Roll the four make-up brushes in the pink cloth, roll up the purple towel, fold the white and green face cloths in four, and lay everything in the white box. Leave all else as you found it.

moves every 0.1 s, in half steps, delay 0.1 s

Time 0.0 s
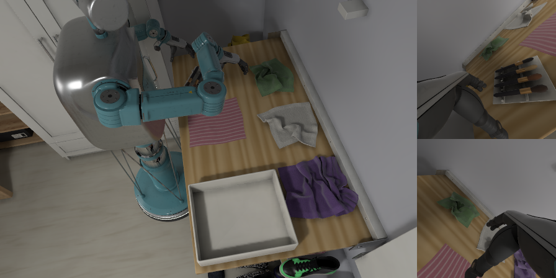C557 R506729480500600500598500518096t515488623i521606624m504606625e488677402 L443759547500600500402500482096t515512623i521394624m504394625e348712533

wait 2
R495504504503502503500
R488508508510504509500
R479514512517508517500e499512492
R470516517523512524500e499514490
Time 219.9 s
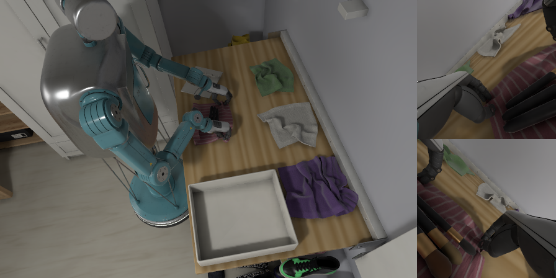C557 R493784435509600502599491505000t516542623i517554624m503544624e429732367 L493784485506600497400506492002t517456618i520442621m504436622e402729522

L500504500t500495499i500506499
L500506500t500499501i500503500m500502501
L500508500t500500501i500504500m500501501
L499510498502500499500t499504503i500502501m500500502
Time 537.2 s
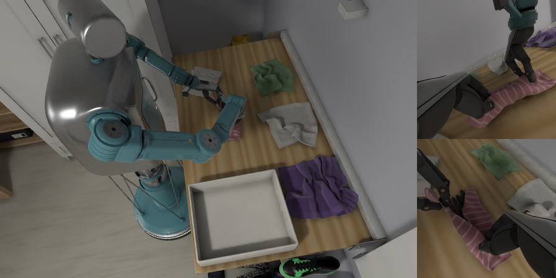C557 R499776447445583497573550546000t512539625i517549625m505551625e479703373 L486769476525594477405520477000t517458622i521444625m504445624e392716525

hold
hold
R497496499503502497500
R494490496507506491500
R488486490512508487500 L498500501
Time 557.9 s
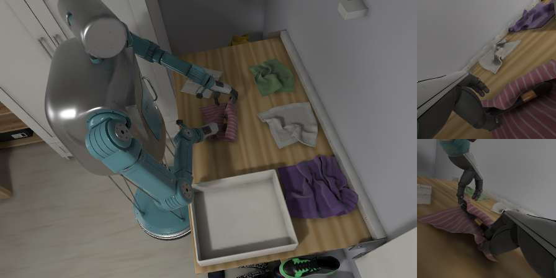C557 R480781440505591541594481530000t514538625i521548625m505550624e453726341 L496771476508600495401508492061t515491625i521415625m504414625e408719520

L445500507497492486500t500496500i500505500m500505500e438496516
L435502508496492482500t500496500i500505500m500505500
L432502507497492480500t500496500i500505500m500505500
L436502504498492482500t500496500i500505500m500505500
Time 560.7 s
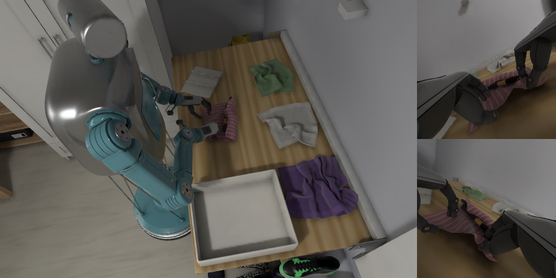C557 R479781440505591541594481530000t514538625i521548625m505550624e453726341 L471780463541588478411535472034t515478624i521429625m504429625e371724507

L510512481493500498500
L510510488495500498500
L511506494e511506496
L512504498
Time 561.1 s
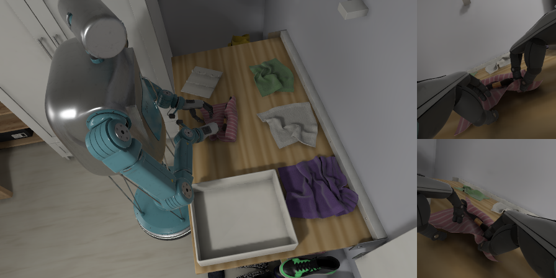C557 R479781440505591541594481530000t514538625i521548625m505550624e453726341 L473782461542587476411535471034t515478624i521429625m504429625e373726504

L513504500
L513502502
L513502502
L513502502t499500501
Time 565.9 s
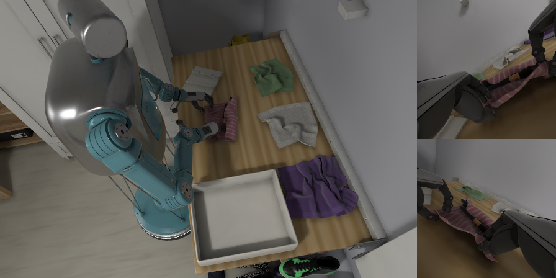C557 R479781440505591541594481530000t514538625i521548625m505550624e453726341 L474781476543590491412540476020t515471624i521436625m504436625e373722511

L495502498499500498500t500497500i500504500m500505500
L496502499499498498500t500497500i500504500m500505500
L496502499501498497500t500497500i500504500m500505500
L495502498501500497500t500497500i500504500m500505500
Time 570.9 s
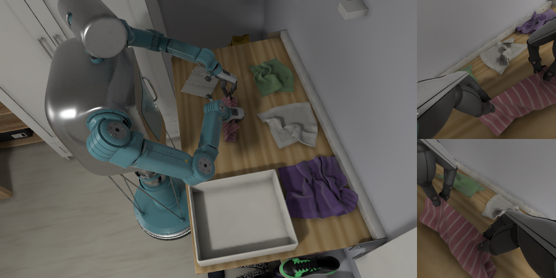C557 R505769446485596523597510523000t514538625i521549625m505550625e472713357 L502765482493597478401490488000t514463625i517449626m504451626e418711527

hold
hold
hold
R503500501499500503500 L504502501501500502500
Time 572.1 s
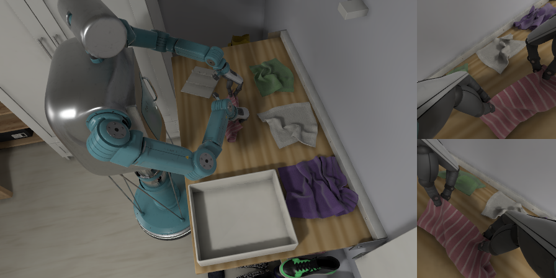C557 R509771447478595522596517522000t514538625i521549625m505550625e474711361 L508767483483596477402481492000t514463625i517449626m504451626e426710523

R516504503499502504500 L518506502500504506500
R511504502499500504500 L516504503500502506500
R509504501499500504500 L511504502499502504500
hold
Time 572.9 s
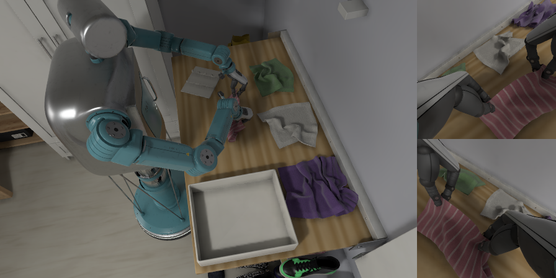C557 R512772448475594522595521522000t514538625i521549625m505550625e474710364 L511768483478595478403477495000t514463625i517449626m504451626e431710521

L500500500501500502500
hold
hold
hold
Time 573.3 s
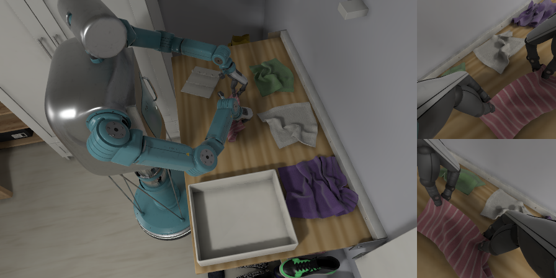C557 R512772448475594522595521522000t514538625i521549625m505550625e474710364 L511768483477595478403476495000t514463625i517449626m504451626e431710521

R503500501500502500500 L504500501
R505502502498504501500 L509502501499502503500
R508504504499504503500 L514504503499506504500
R508504504499504503500 L517504505499506504500
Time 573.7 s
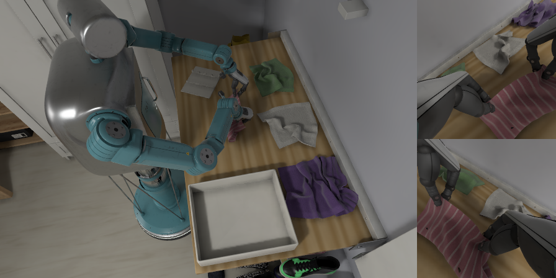C557 R513772448474594522596522520000t514538625i521549625m505550625e474710365 L513769484476594478403474496000t514463625i517449626m504451626e433709520

R510504503501504502500 L518506502499506504500
R510506505501506502500 L516506503499506504500
R510506505 L516508503499506503500
R508508504498504501500 L516508503499506503500
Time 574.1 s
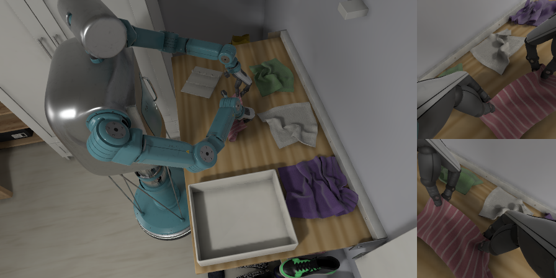C557 R515773449474594523596523516000t514538625i521549625m505550625e474710367 L517770485472593478404471501000t514463625i517449626m504451626e438708517

R509508501498506501500 L514510503501504502500
R510508503501506502500 L513508502501504502500
R510508503501504502500 L513510502
R508510504500504500500 L513512502501504502500
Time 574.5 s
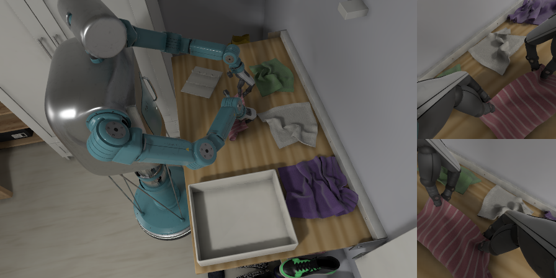C557 R517775449473594523596524513000t514538625i521549625m505550625e474709370 L519772485470593479405470504000t514463625i517449626m504451626e441708514

R508510504500504500500 L511514502
R507512502501504502500 L511514502500502500500
R507510502 L509512501500502500500
R506508500500502500500 L507508502
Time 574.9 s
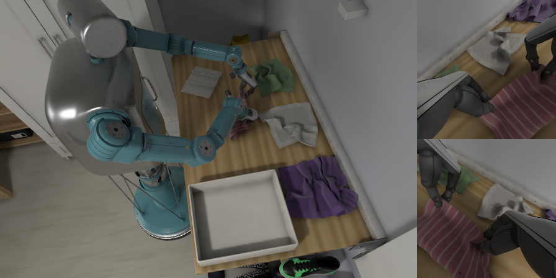C557 R518777450473593524596525511000t514538625i521549625m505550625e473709372 L521775485469593480405469506000t514463625i517449626m504451626e444707511

hold
hold
L500500500
hold
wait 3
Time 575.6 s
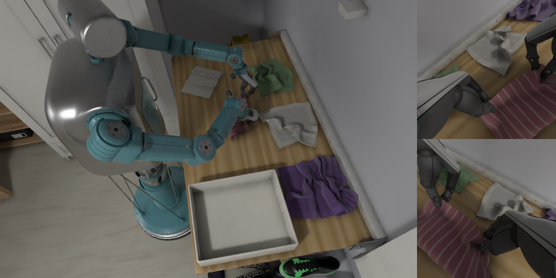C557 R519778450474593524596525510000t514538625i521549625m505550625e473709373 L522775485469593480405469506000t514463625i517449626m504451626e444707511

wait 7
R500502500499500503500 L503502501
L504506501501502502500
R503504501499500503500 L504508501
R503506501 L504510501503500501500
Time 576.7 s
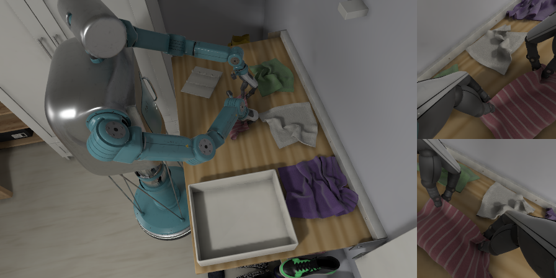C557 R519778450472593523596526510000t514538625i521549625m505550625e473709374 L522776486468593481405469506000t514463625i517449626m504451626e446707509

R503506503497500503500e507490513 L504512501503500501500
R503506501e508486512 L504512499503502503500
R503508501497502503500e508486512 L502512499
R502508499497502503500e504490511 L503510501503500503500
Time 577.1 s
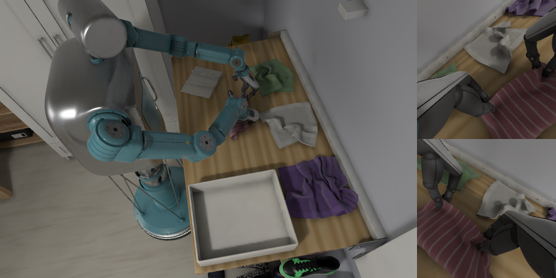C557 R519779450471593522596528509000t514538625i521549625m505550625e475707376 L523778486466593483406467506000t514463625i517449626m504451626e448707507

R500508500496500501500e504492511 L500510500
R500508500496500501500e502490512 L500510500503500503500
R500508500496502501500e501490515 L498514501503502503500
R498508501494502502500e500492517 L498512501501502504500
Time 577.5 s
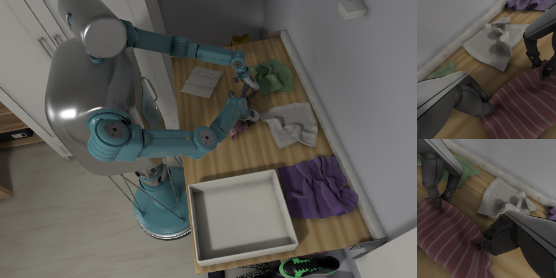C557 R519781450469593519595530507000t514538625i521549625m505550625e475705379 L523781486464592485407465506000t514463625i517449626m504451626e449707505

R498508501e498494513 L497510499501500504500
R498506501496502501500e499498509 L496508499501500504500
R497502499e499500503 L494506500
R496502499 L490504501
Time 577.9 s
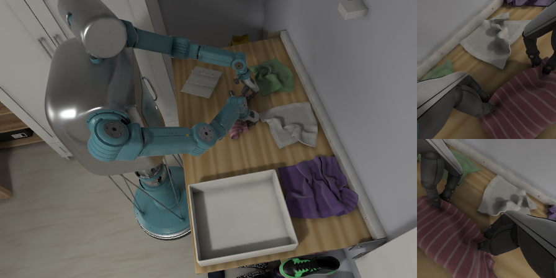C557 R519782450469593517595531506000t514538625i521549625m505550625e475704381 L522783486462591485407463506000t514463625i517449626m504451626e450707503

R494500500 L488500502
R492500501 L487500500
R494500500 L489500500
R496502499 L491500499
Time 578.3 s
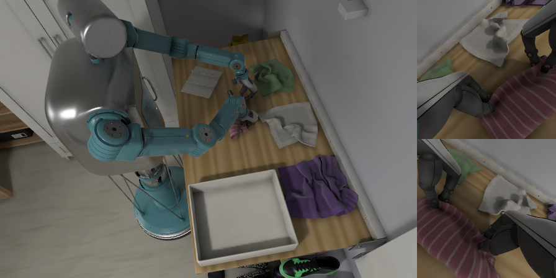C557 R517782450469593517595530506000t514538625i521549625m505550625e475705380 L520782486462591485407463506000t514463625i517449626m504451626e447708506

hold
hold
hold
hold
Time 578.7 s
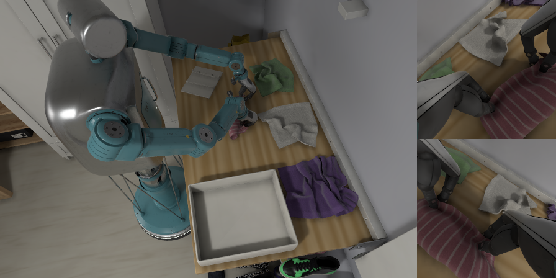C557 R517782450469593517595531506000t514538625i521549625m505550625e475705380 L519782486462591485407463506000t514463625i517449626m504451626e447708506

hold
R500498500502500499500 L502498499
R502496499501500497500 L502496499501500497500m501508495
R506494498501500496500t502518493i499491496m499497498 L504494501500498494500t503482494i503511496m500505497
R506492500500500494500t501509497i499499499m499500500 L506494500500498494500t502490497i504504498m500500498
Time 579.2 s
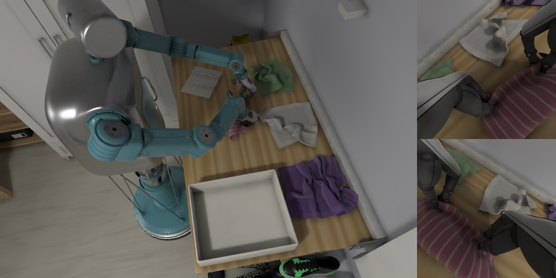C557 R517782450470594518595529506000t514538625i521549625m505550625e475705379 L519782486463592486407464506000t514463625i517449626m505451626e446708507

R506494500501500496500t501497499i500509500m499509500 L509494501500498494500t501502499i503492500m500490499
R508496499501500496500t501500500i499505500m500504501 L508496499500500494500t501497499i502498499m500496499
R508496499501500496500t501494500i500510500m500509501 L507496502500500494500t500504500i501494499m500492499
R506496500t501497500i500505500m500503500 L507496502501500496500t500503500i500497500m500497500
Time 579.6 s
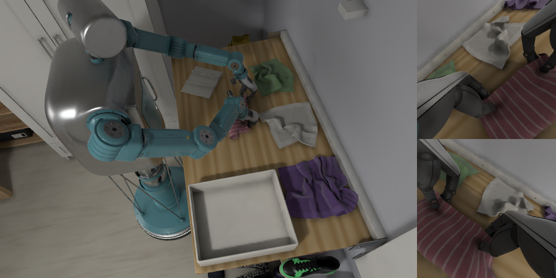C557 R519781450473595518596526506002t515538624i521555625m504556625e475705378 L521781485468593485405468505002t515461624i521445625m504445625e445709508

R506496500501502496500t500492500i500508500m500507500 L509496501501498496500t500508500i500492500m500492500
R508492499501502496500t500498500i500501500m500501500 L508494499500498494500t500503500i500498500m500498500
R509488497501500496500t500494500i500506500m500506500 L508488499502500493500t500507500i500494500m500494500
R509482495502500495500t500498500i500502500m500502500 L508484499502500493500t500503500i500498500m500498500
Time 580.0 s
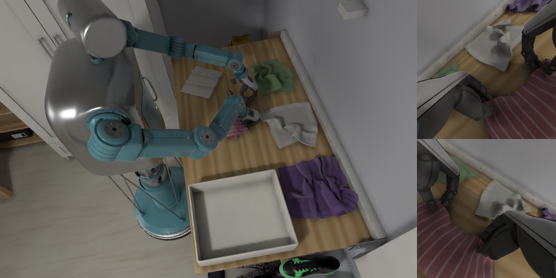C557 R521780450476595519597523505014t515532624i521561625m504561625e476704377 L523780486472595485404472504013t515467624i521439625m504438625e445709509

R506478494504500492500t500492500i500507500m500508500 L508482497502498493500t500508500i500492500m500493500
R506478492502498493500t500498500i500502500m500502500 L505484496502498493500t500502500i500498500m500498500
R502480487500498494500t500493500i500506500m500506500 L501486496502498493500t500507500i500493500m500493500
R498480484501498491500t500498500i500502500m500501500 L498486494504500492500t500502500i500498500m500498500e489498517
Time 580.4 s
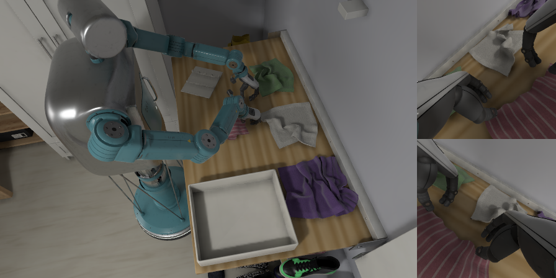C557 R522775448481596520598518506025t515527624i521567625m504567625e478704372 L524776485477596487403477503025t515473624i521433625m504433625e443709510

R494478477500498489500t500494500i500505500m500505500 L493486492504500492500t500507500i500493500m500493500
R492478471500498489500t500498500i500502500m500502500 L490484491502500493500t500502500i500498500m500498500
R490478467501498491500t500496500i500504500m500504500e510496450 L487486488501498491500t500507500i500493500m500493500
R489480464501498491500t500498500i500502500m500502500 L485488488503498490500t500502500i500498500m500498500
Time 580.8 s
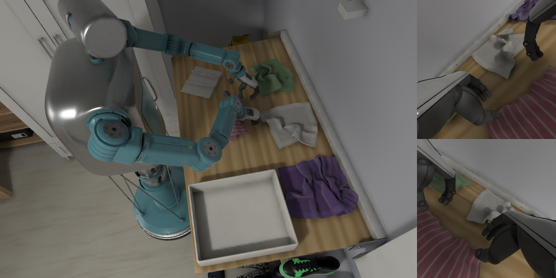C557 R521771443488597520599511508033t515523624i521571625m504571625e479704362 L523773484482598488402482502035t515478624i521428625m504428625e440709514

R488478460500498489500t500497500i500502500m500503500 L485490486504500492500t500507500i500493500m500493500
R484480457500498489500i500502500 L485490488502500493500t500502500i500498500m500499500
R484482457500498489500i500501500 L483490489502500493500t500507500i500493500m500494500
R485484459501498491500 L483492487502498493500t501502500i500499500m500499500
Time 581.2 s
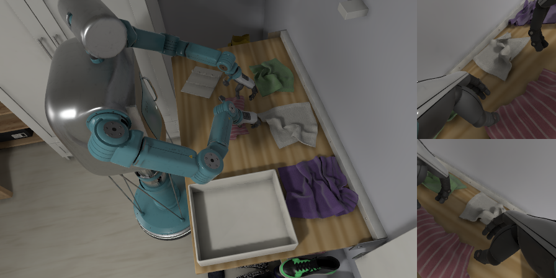C557 R519766435495598521600503509039t515520624i521574625m504574625e479704350 L520771481488599490401488501045t515483624i521423625m504423625e435711517

R487484458501498491500 L485494486502498493500t501507500i500494500m500493500
R487486458499498492500 L485496488502500493500t500502500i500499500m500498500
R486488460499498492500e495492457 L486498490502500493500t500507500i500493500m500493500
R487488462500498494500 L488500490t500502500i500498500m500499500
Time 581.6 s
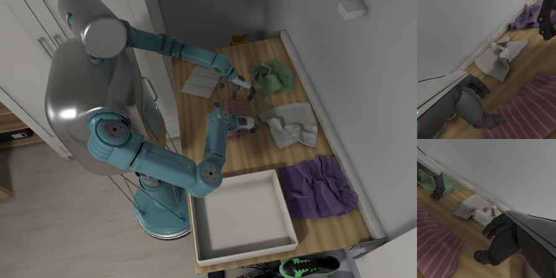C557 R516763426501598521599496511039t515520624i521574625m504574625e478704340 L517770479493599492400493500055t515488624i521418625m504418625e432712518

R486488460500498494500 L488500490501500496500t500507500i500493500m500494500
R485490459500498494500 L486500490502500495500t500502500i500498500m500498500
R485492459499498492500 L487502492502500495500t500507500i500493500m500493500
R485492459499498492500 L487504492503500497500t500502500i500498500m500498500
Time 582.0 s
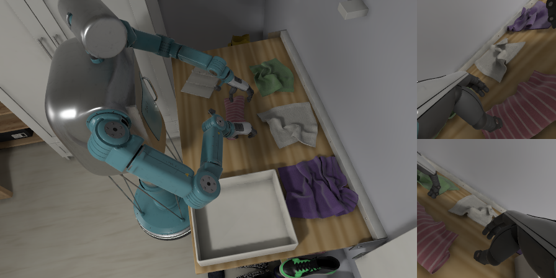C557 R513760416507597521599490512039t515520624i521574625m504574625e476703331 L514770476497600493400497500067t515494625i521412625m504412625e429714518

R485492459500498494500 L486502490501500497500t500507500i500493500m500493500
R485492459498498494500 L484502491501500497500t500503500i500498500m500498500
R483494457498498494500e486486460 L484504491501500497500t500508500i500493500m500492500
R483496457498498494500 L487506492501500497500t500503500i500498500m500497500
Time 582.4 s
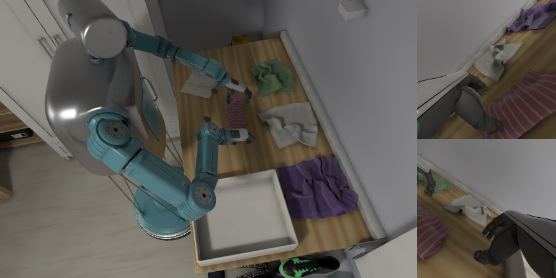C557 R511759409511597521598486513039t515520624i521574625m504574625e472701322 L511770475499600494400499500077t515499625i522407625m504407625e426715518

R485496465498498494500 L489506493501500497500t500507500i500493500m501492500
R489498476 L492504494t500505500i500494500
R495500487
hold
